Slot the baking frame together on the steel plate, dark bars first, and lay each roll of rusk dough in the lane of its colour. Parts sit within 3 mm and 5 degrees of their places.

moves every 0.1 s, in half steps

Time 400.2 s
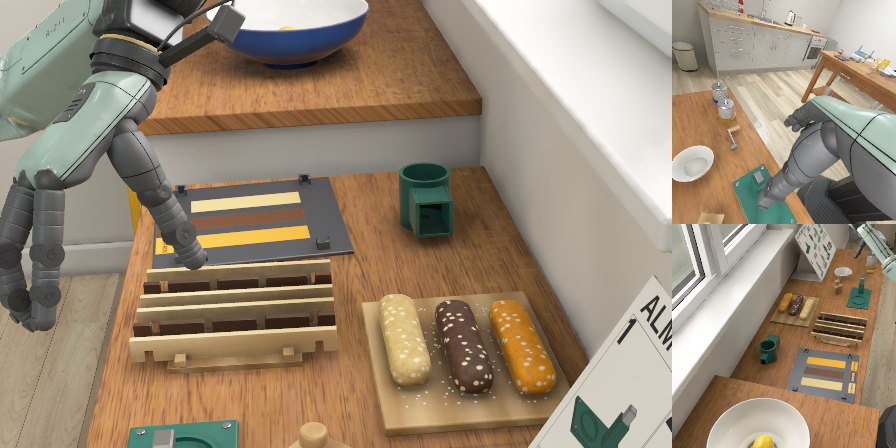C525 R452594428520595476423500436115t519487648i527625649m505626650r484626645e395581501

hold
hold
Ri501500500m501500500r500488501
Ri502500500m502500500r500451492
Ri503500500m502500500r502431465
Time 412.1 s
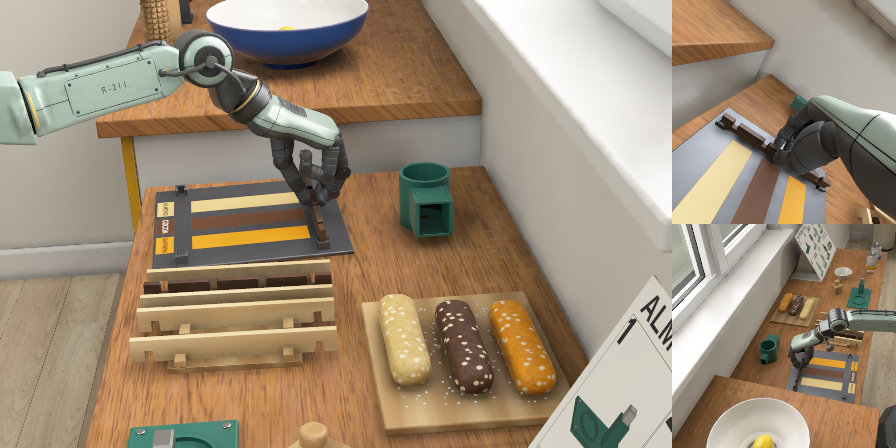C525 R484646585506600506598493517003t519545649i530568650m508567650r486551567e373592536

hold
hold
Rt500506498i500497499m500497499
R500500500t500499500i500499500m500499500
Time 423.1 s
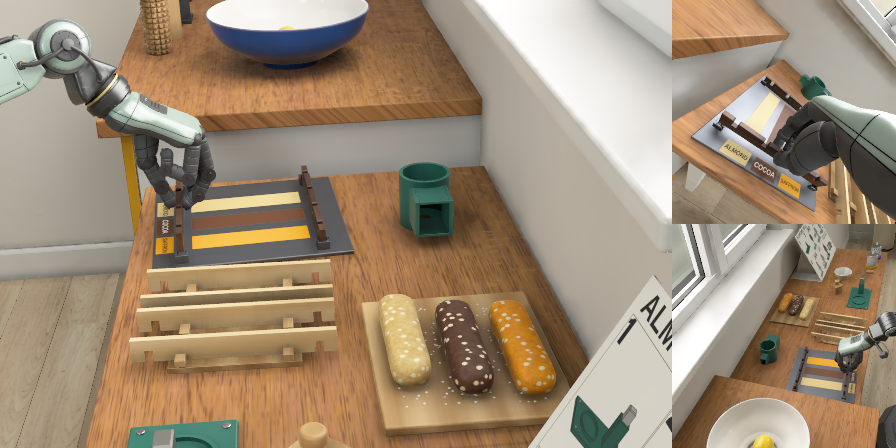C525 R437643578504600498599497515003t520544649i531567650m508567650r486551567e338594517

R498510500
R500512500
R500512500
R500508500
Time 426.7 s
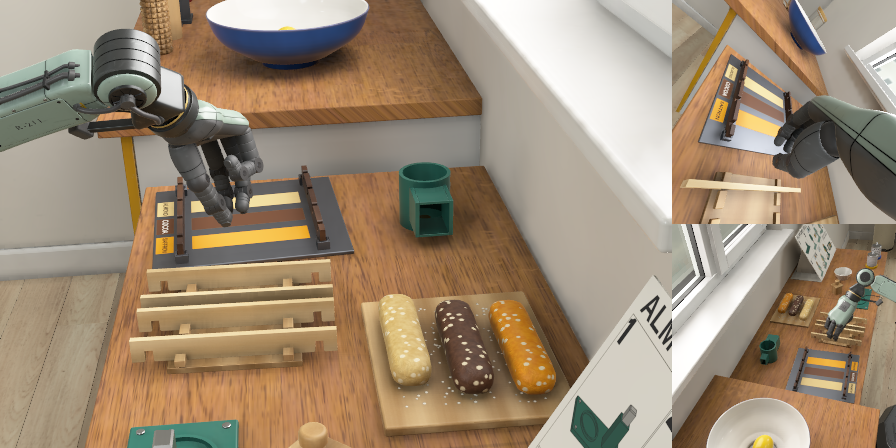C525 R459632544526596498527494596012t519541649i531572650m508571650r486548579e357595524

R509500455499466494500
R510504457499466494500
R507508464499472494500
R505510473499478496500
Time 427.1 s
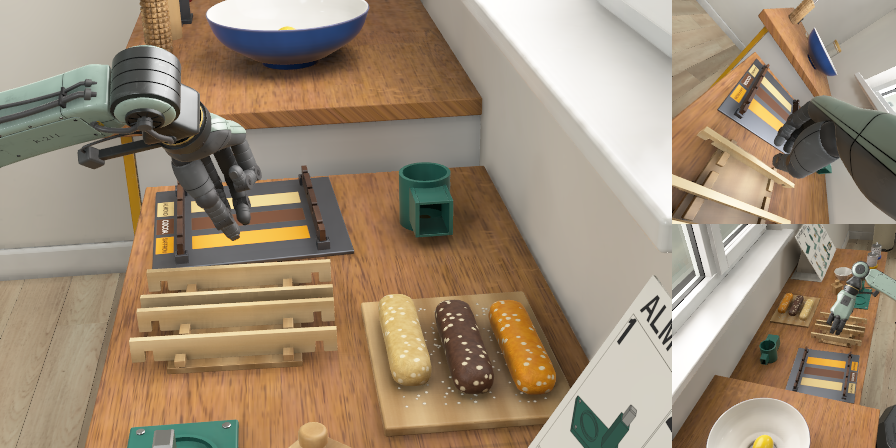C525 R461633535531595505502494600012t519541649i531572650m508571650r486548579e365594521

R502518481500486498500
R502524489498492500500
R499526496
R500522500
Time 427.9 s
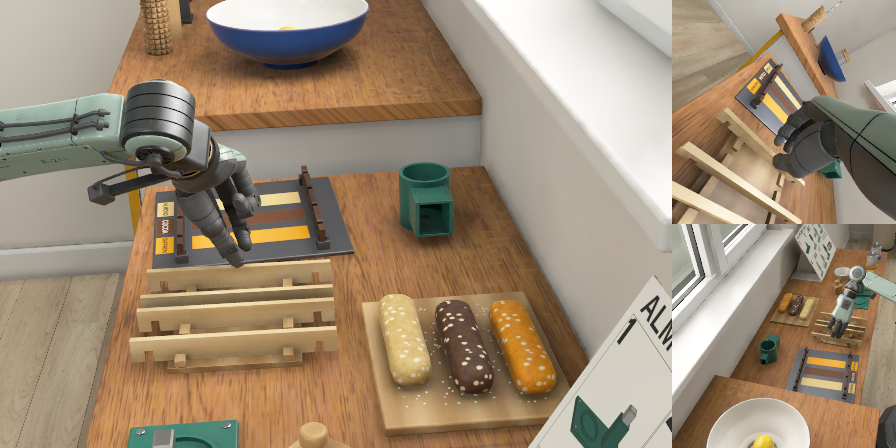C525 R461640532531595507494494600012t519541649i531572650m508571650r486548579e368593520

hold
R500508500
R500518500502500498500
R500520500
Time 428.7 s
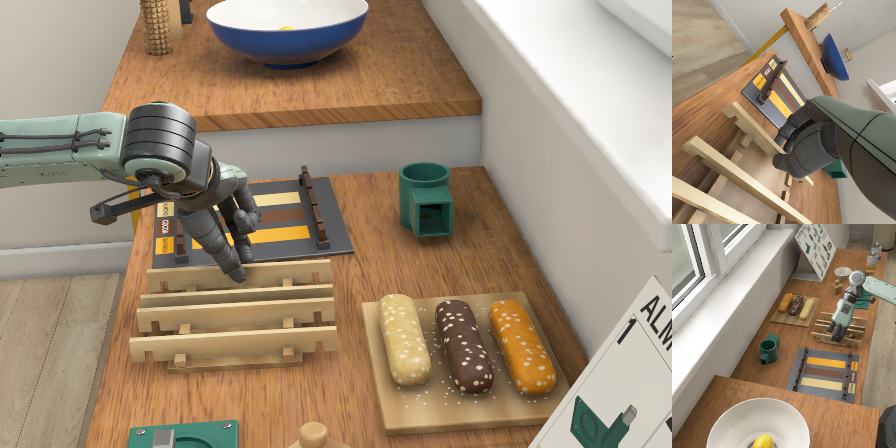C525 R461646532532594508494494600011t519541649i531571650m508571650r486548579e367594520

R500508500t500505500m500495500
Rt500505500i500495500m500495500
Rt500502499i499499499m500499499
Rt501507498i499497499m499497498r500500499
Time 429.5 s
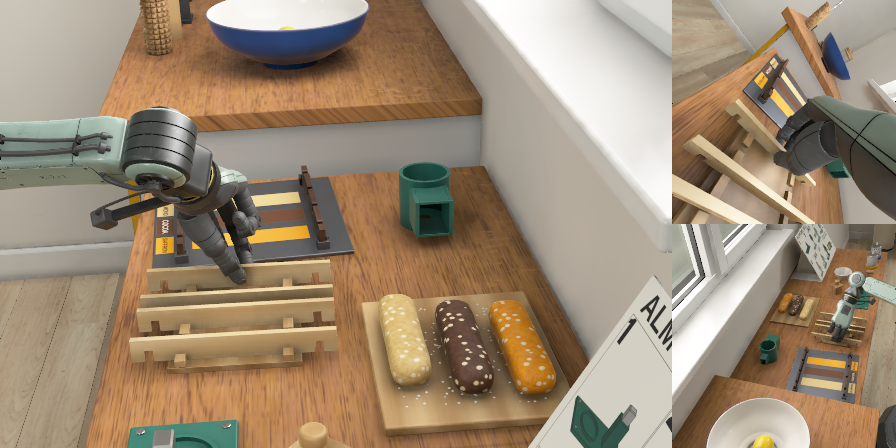C525 R461647532532594508494494600003t519545648i531567650m508568650r486548575e367594520

R500496502r500501497
R500490502r500501497
R500480500
R500474500m499494498r500501497
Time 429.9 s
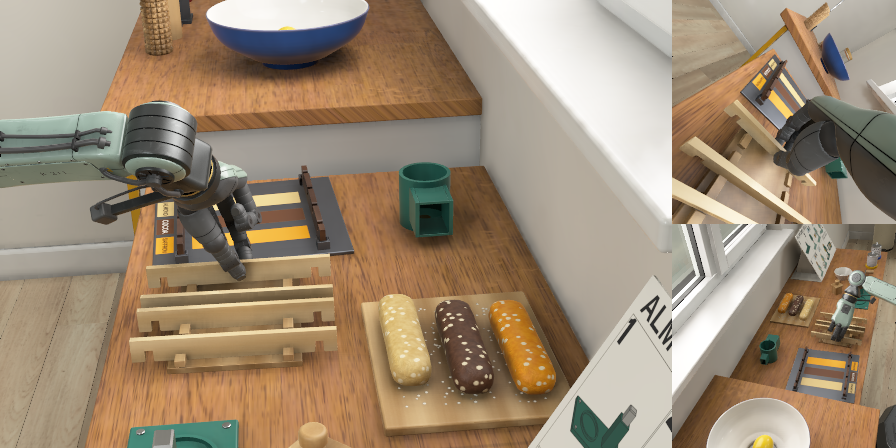C525 R461645532532594508494494600003t519545648i531567650m508567650r486549571e367594520

R500468500
R500462502
R500464510r500501498
R499472525
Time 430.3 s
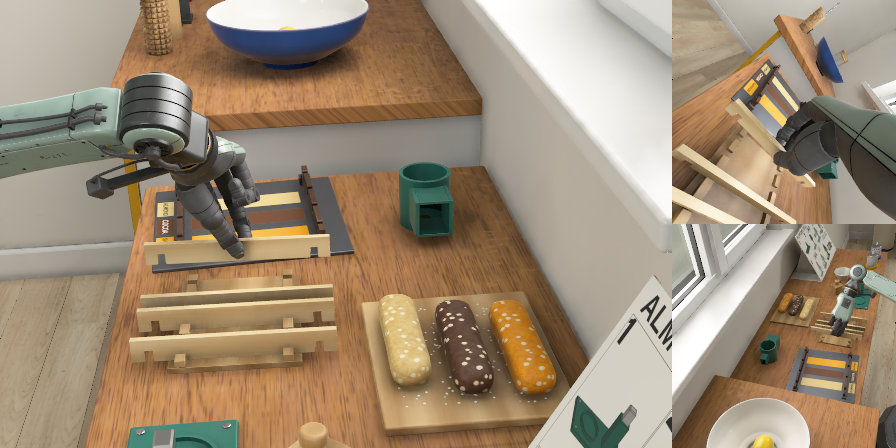C525 R461637533532594508494494600003t519545648i531567650m508567650r486550569e367594520

R496478548
R492482571500498500500
R491486586500496500500
R492490591500496500500
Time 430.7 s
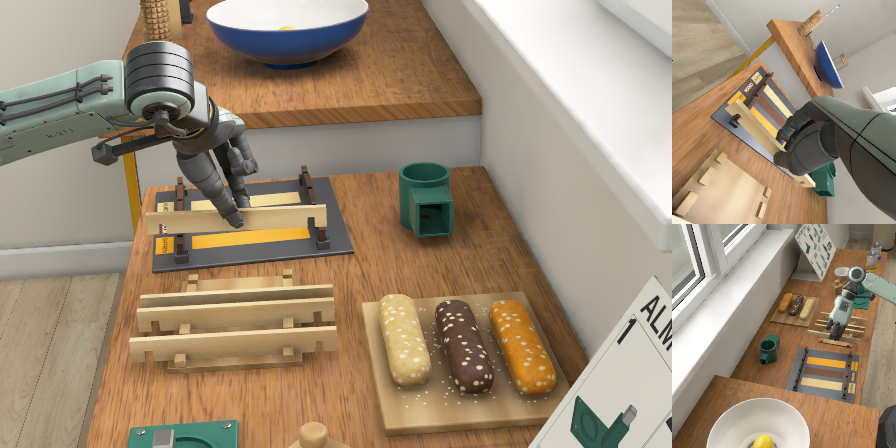C525 R460633547532594508493494600003t519545649i531567650m508567650r486551568e365594523

R493492593502496500500
R493492593502496500500
R491494594502496500500
R491494596502496500500
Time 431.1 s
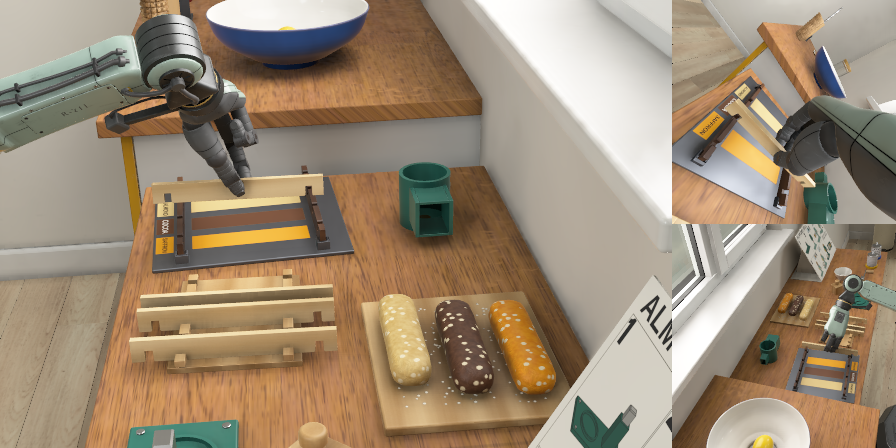C525 R459632568531595508490495599003t519545649i531567650m508567650r486551568e365594527

R491494596502496500500
R493494595502496500500
R493498593502496500500
R492500591
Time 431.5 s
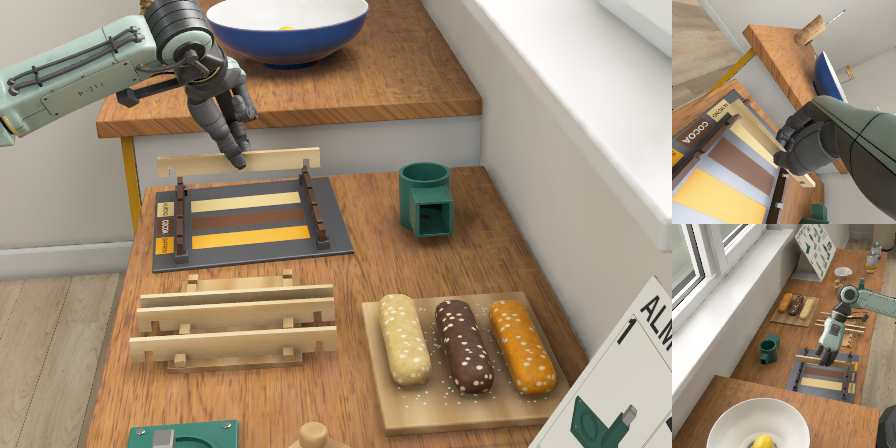C525 R457631589531595509487495599003t519545649i531567650m508567650r486551568e368594531

R494504579502496500500
R495508562
R498516541
R498524521t500511496r500501500
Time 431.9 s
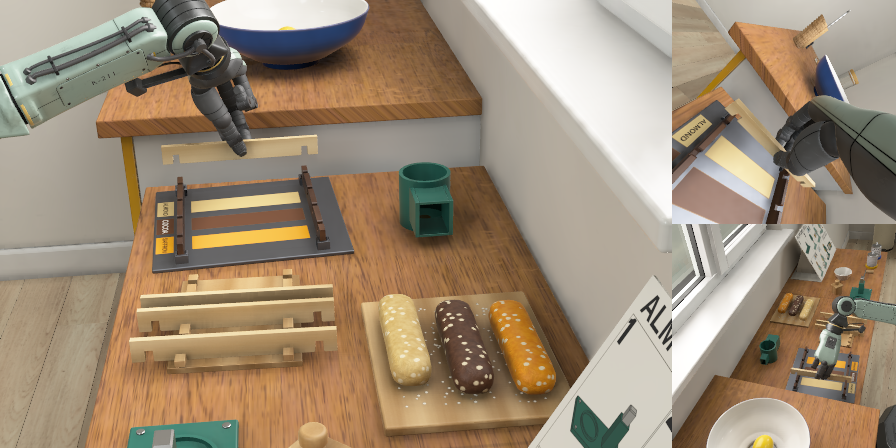C525 R456633603531595510486495599003t519545649i531567650m508567650r486551568e370593534

R500524508
R498522502
R498518500
R500512500502500498500
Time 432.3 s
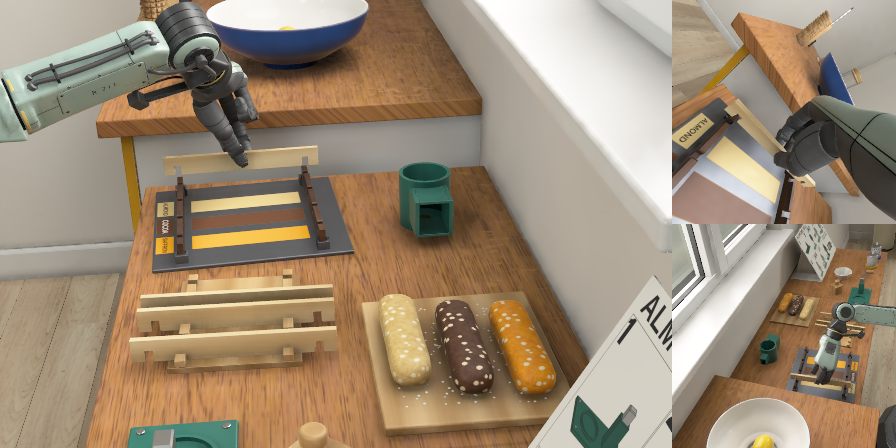C525 R456637604531595510486494599003t519544648i531567650m508567650r486552568e370593534

hold
R500504498
hold
hold
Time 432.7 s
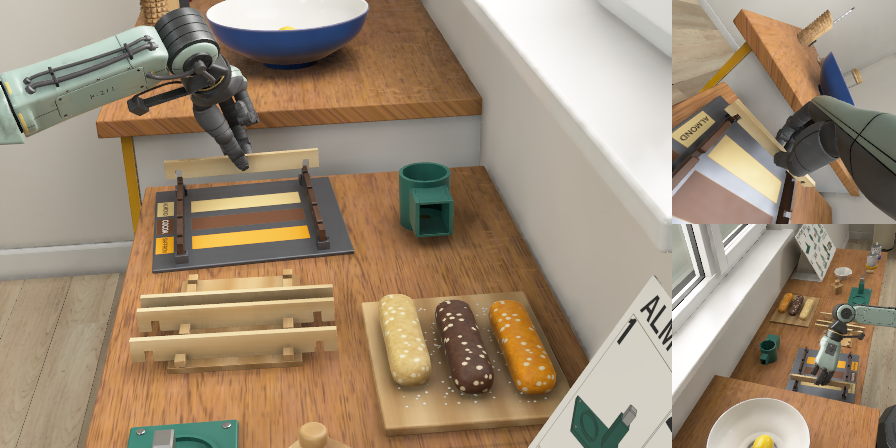C525 R456639604532594511486494599003t519544648i531567650m508567650r486552568e369593534

hold
R500504498500498502500
R501510496502496502500
R502512498
R500514500
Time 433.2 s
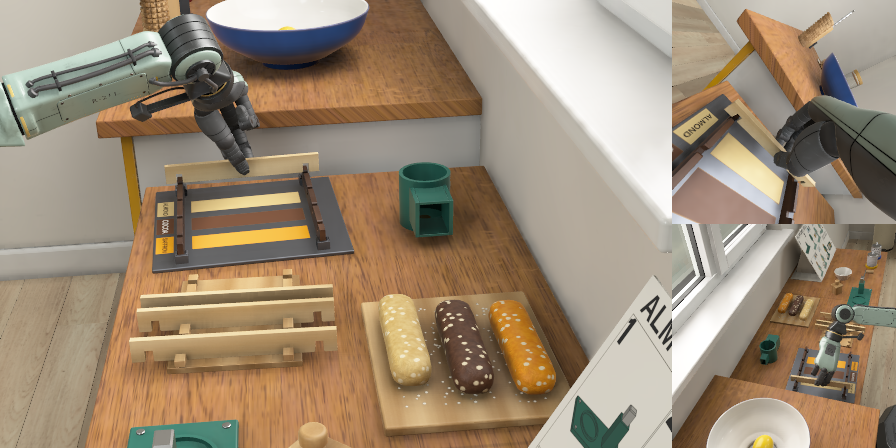C525 R456640604531594512484492598003t519544648i531567650m508567650r486552568e370593534

R500516500
R500516500
R500514500
R500514500
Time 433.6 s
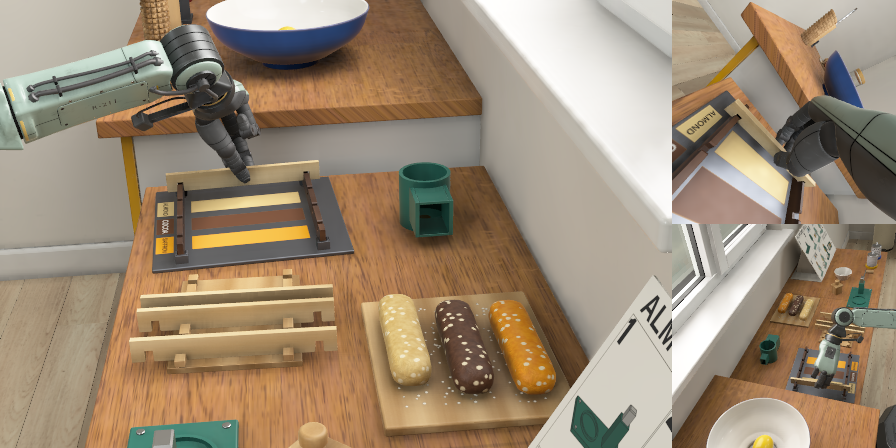C525 R456644604531594512484493598003t519544648i531567650m508567650r486552568e369593534

R500514498
R500512498
R500512500
R500510500
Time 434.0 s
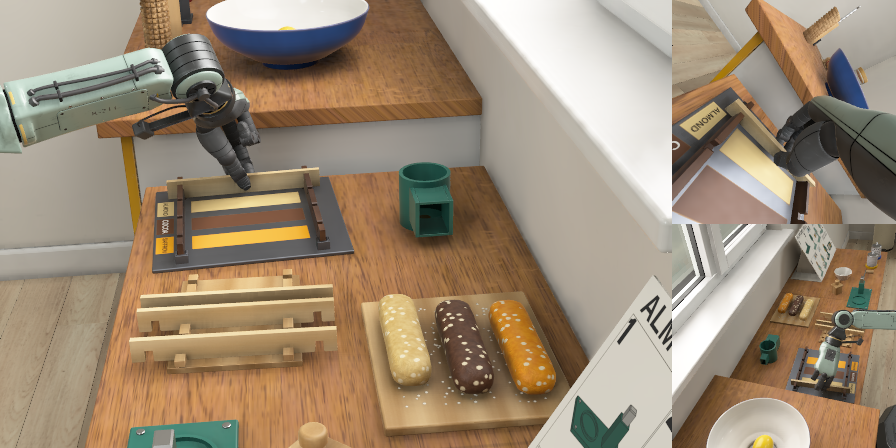C525 R456647604531594512484493598003t519544648i531567650m508567650r486552568e369593534

R500506500
R500504500
hold
hold
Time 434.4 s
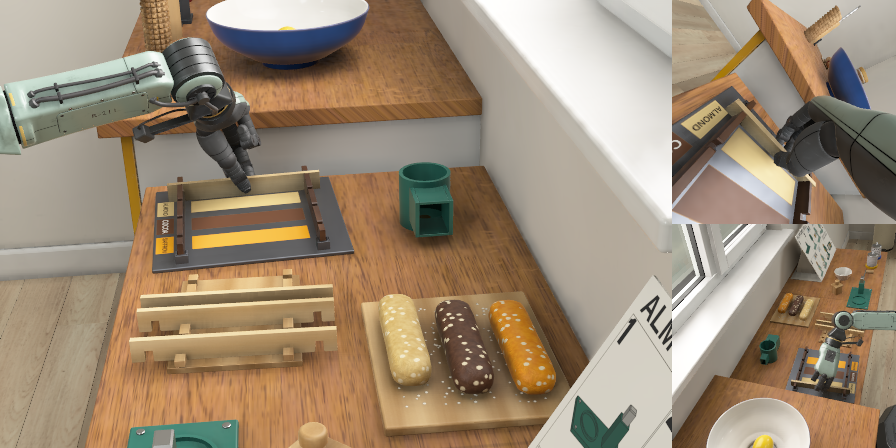C525 R456648604531594512484492598003t519544648i531567650m508567650r486552568e369593534

Rt501506499i499497499m500497499
R500500500t501500500i500500501m500499500
R500498500t500499500i500501500m500501500
R500496500
R500490500t500500499i500501499m500501499
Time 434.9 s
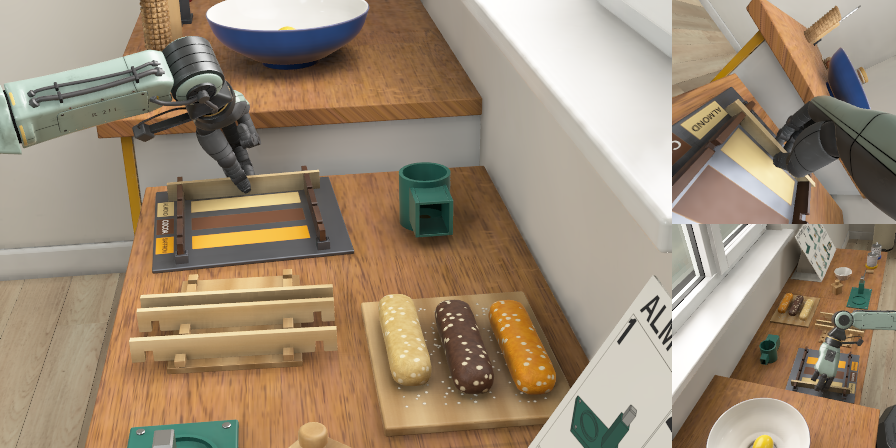C525 R456647604531594512484493598007t519542649i531568650m508568650r486552568e369593534

R500482500t500499500i500502500m500501500
R500474500t500496500i500504500m500504500
R500468498t500498500i500502500m500502500
R501468487t501500500i500501500m500502500r500498505
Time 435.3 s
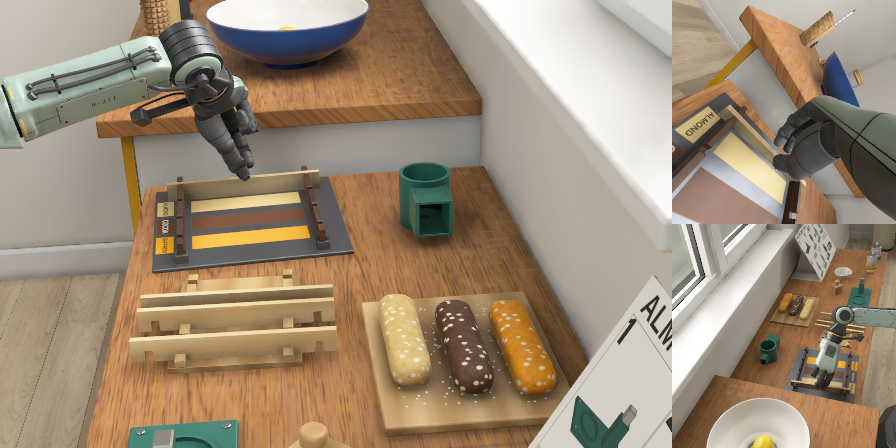C525 R456641603531594512484492598012t519540648i531571650m508571650r486552568e369593534

R503472473r500499506
R504478448r500499506
R507482425498502502500r500499506
R508486411498504502500r500498505
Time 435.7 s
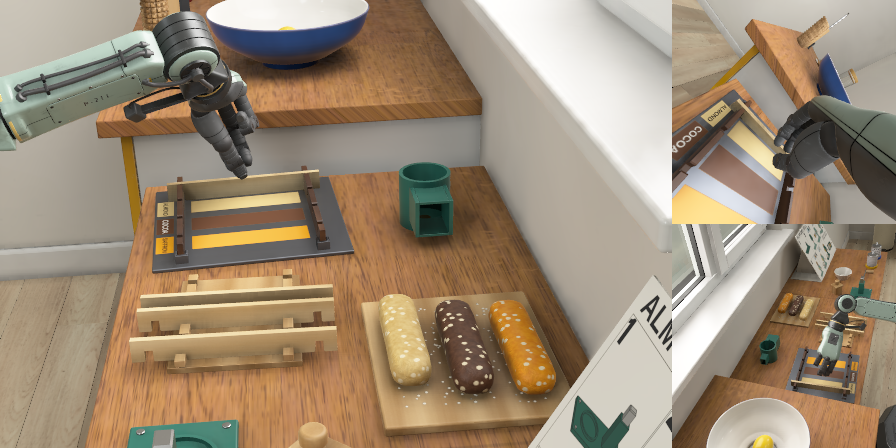C525 R457636590531594512485492599011t520541648i531571650m508572650r486550576e368593531

R508490402500504500500r500499504
R508492398498504500500r500499502
R510492400498504500500
R510496400498504500500r500500501
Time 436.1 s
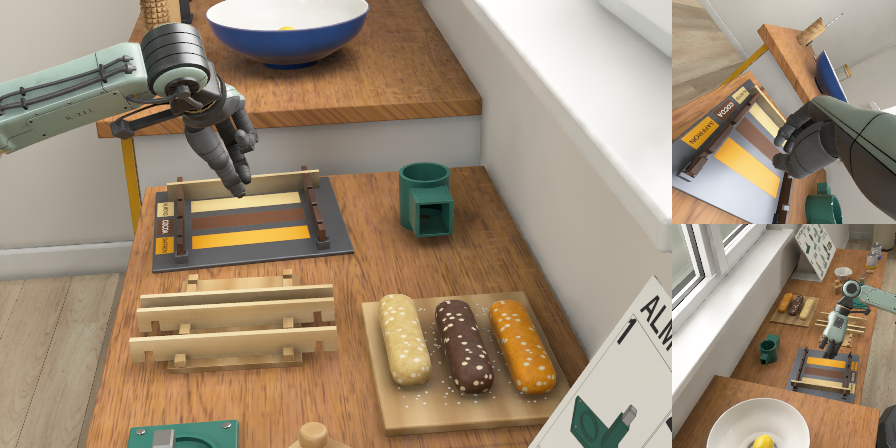C525 R459634568531594511488492599011t520541648i531571650m508572650r486548579e365594527

R509496398498504500500
R509496398498504500500
R509494398496504501500
R508494400496504503500
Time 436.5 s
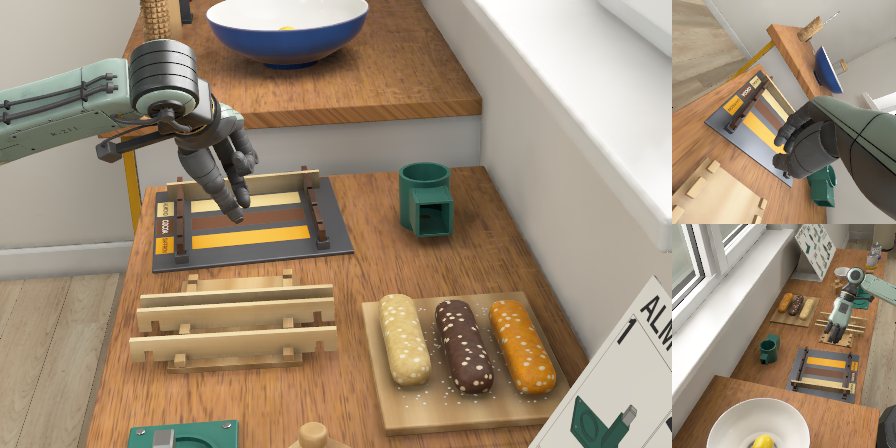C525 R460633549532594510490493599011t520541648i531571650m508572650r486549580e366594523

R510496400498504502500
R509498398498504500500
R510500400496504501500
R509504414496504501500
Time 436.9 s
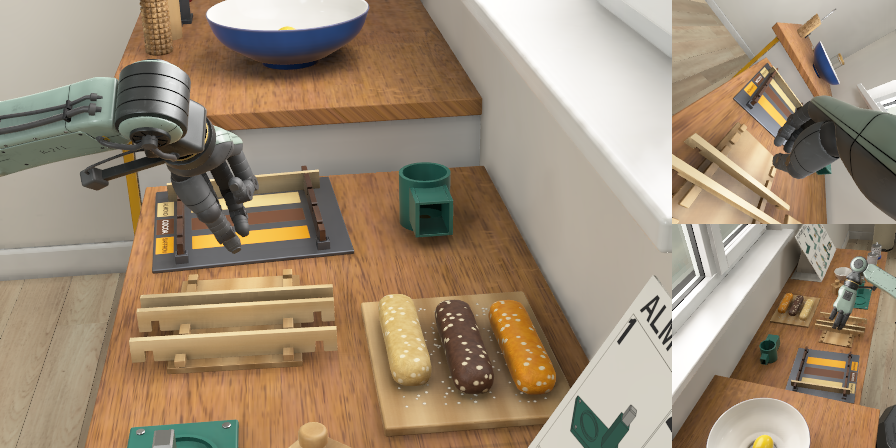C525 R462633524532594509493493600011t520541648i531571650m508572650r486549580e370593518

R507508433
R505518456498502500500
R503524477
R500524492
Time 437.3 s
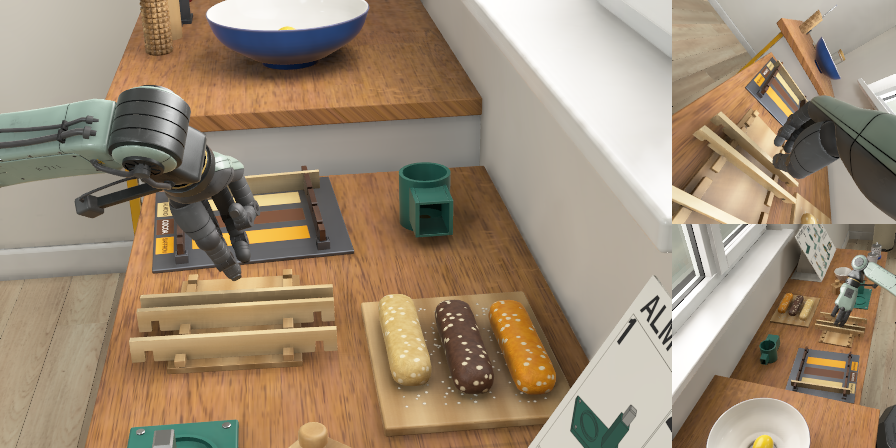C525 R462637516531595508494494600011t520541648i531571650m508572650r486549580e373592515

R500522498
R500518500
R500512500
hold
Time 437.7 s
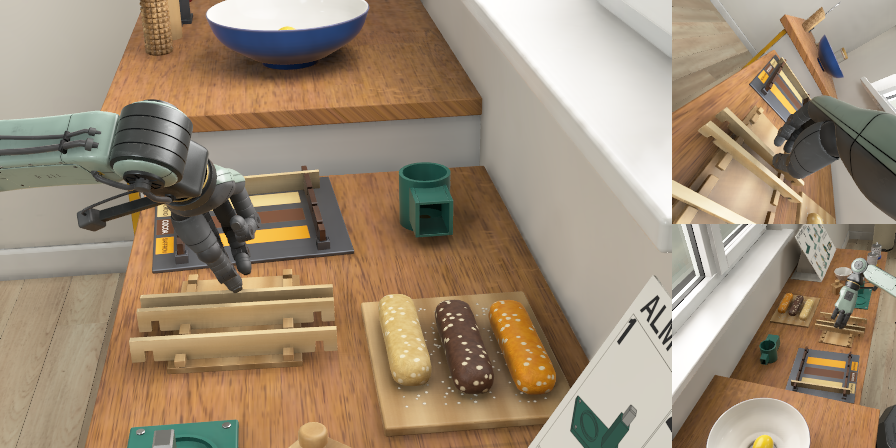C525 R462640516531595508494494600011t520541648i531571650m508572650r486549580e373592515

hold
hold
R500508502
R500518502
R498522502
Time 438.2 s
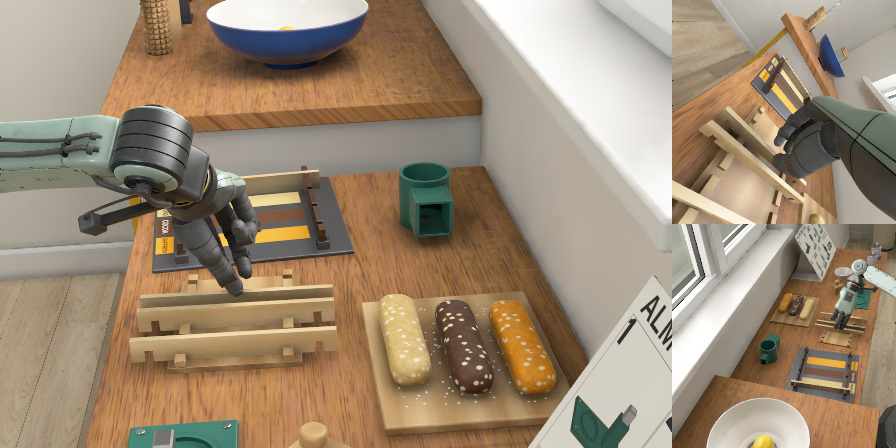C525 R463642516531595507494494600011t520541648i531571650m508572650r486549580e372592515

R498520500
R500518500
R500514500t500501500i500498500m500498500
R500510500t500504500i500495500m500495500
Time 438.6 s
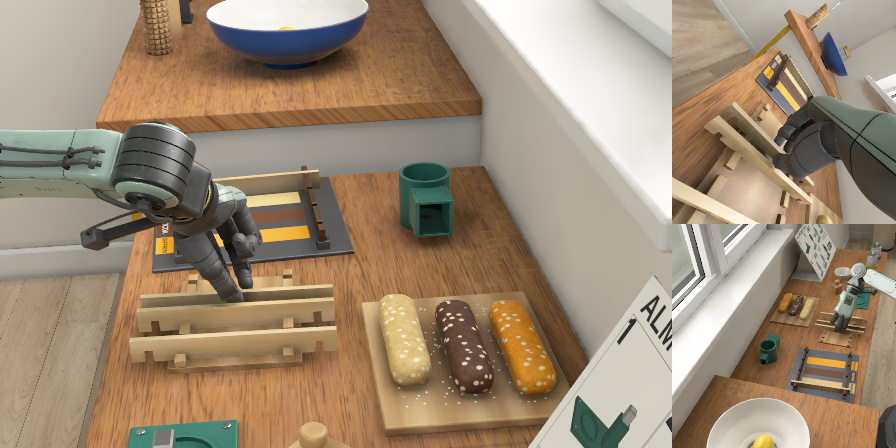C525 R462646516531595507494494600011t520541648i531571650m508571650r486549580e372592515

R500508500i500495500m500495500
Rt500504500i500495500m500495500
R500502500t500502499i499499499m500499499
Rt501506498i499497498m500498498r500500498
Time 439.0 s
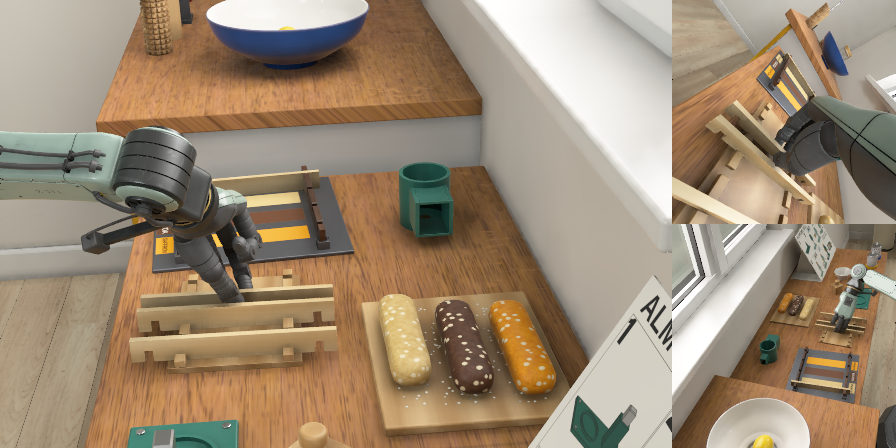C525 R462647516531595507494494600005t519543649i531567651m508567651r486549580e372592515

Rt501511496i499496498m500496497r500500496
Ri499495499
Ri499495498r500500496
R500498500m499495498r500500497
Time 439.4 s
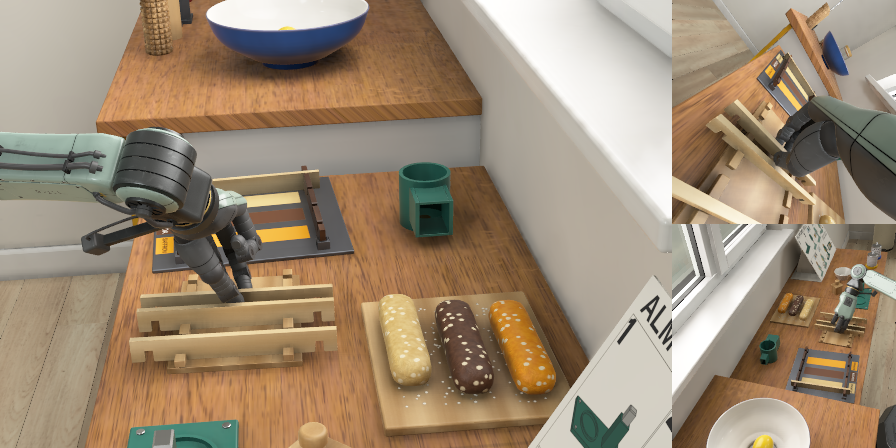C525 R462647516531595507494494600004t520545648i531567650m508568649r486549575e372592515

R500494500r500500497
R500490500r500501497
R500482500
R500474500r500501497
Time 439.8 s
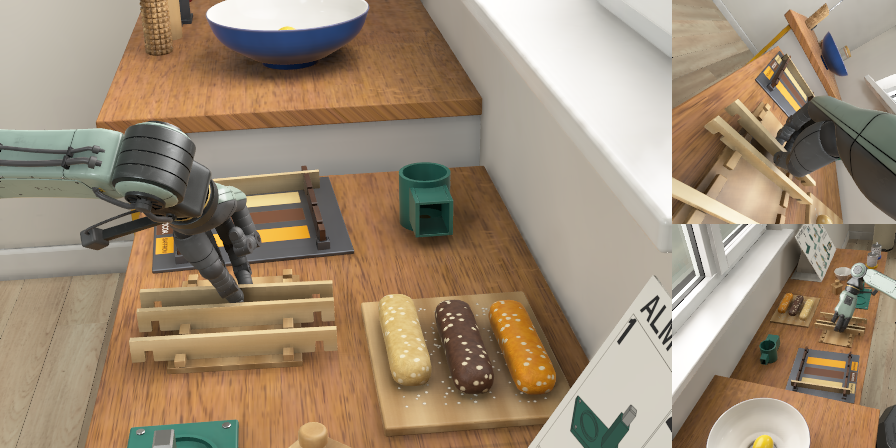C525 R462645516531595507494494600004t519545648i531567649m508567649r486550572e372592515

R500466500
R500462502r500501497
R499466513
R497472527
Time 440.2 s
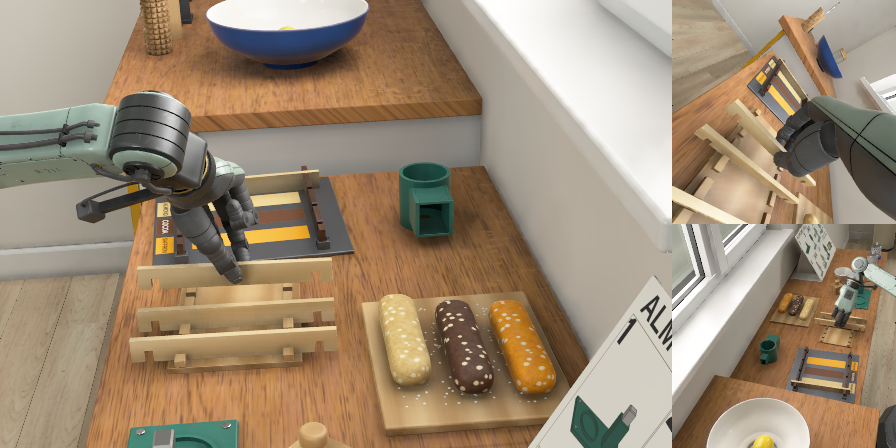C525 R462637517532595507494494600004t519545648i531567649m508567649r486551568e372592516

R496478550502498500500
R496482570
R496486587500496500500
R493490593500496500500
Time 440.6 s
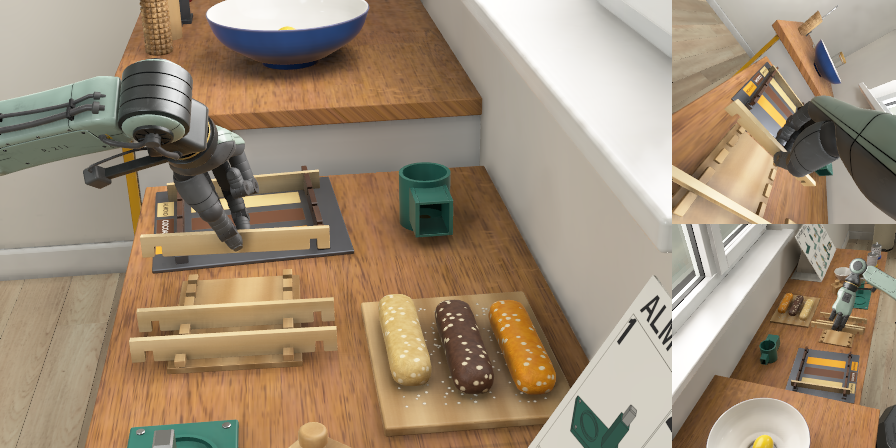C525 R462633532531595508493494600004t519544648i531567649m508567649r486551568e369593520

R493492595500496500500
R493494595502496500500
R493494595502496500500
R493496595
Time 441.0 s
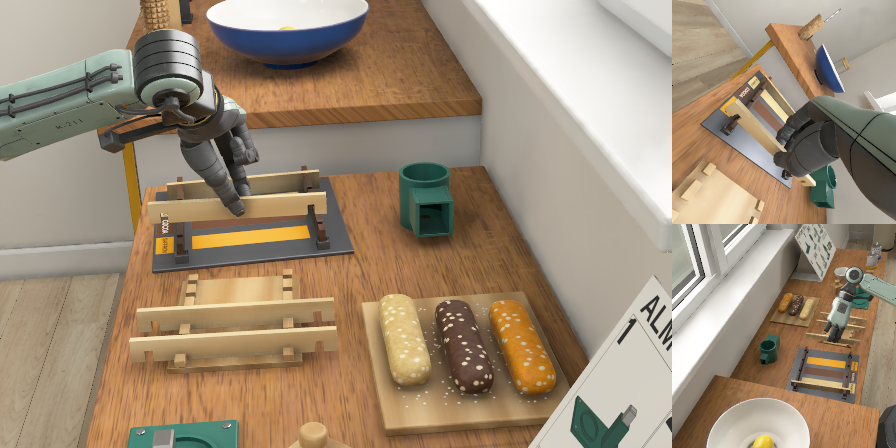C525 R461632550531595508490495599004t519544648i531567649m508567649r486551568e367594524

R495494595502496500500
R493494595
R496496597502496500500
R495500593502496500500
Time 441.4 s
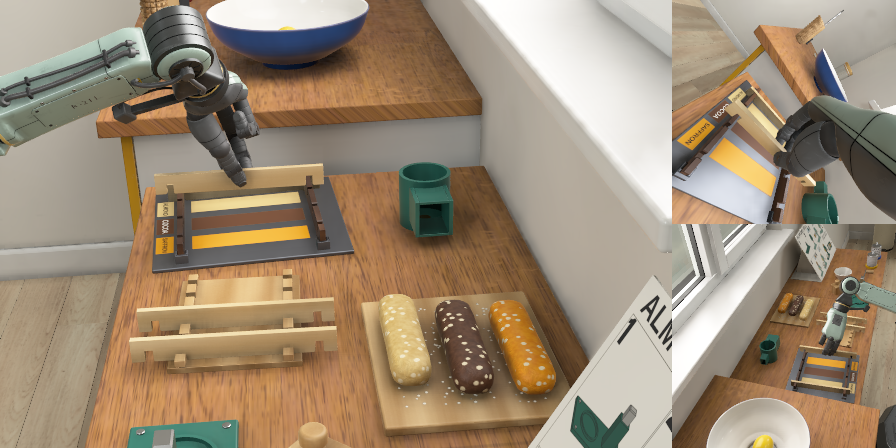C525 R459631574530595509488495599004t519545648i531567649m508567649r486551568e367594528

R494504581
R495510564502498500500
R498518539
R500522520
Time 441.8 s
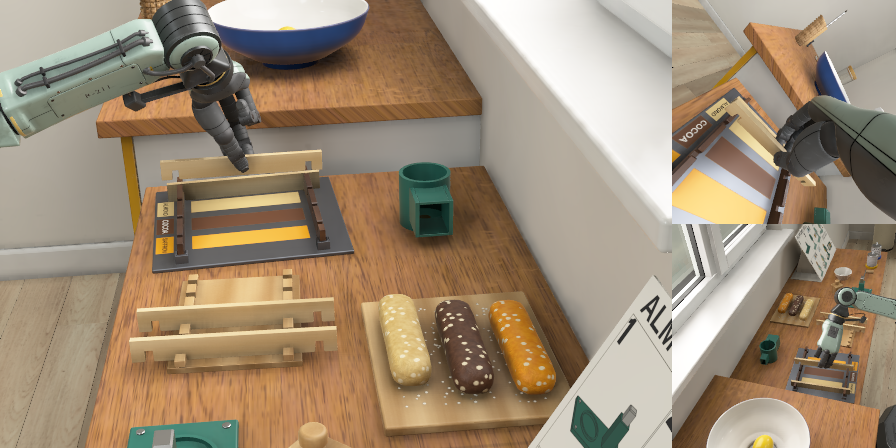C525 R458633588530595509486495599004t519545648i531567649m508567649r486551568e369593531

R502524508
R500522502
R500518500
R500510500
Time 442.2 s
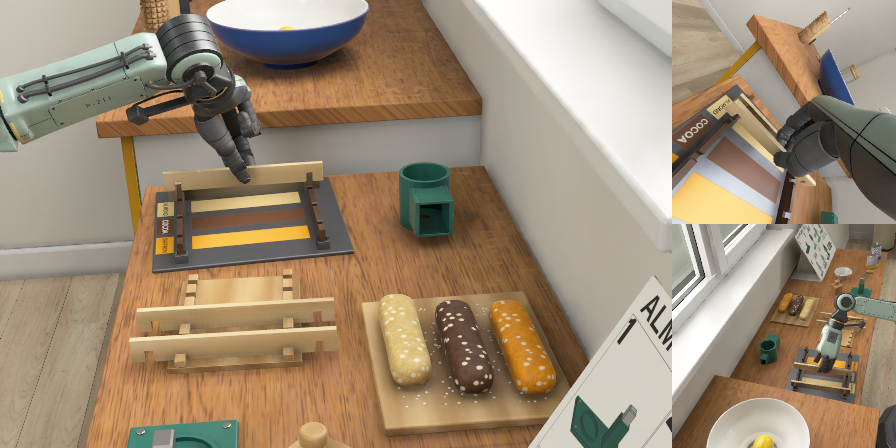C525 R458638590530595510486494599004t519545648i531567649m508567649r486551568e368593531

R500506498
R500504498
hold
hold
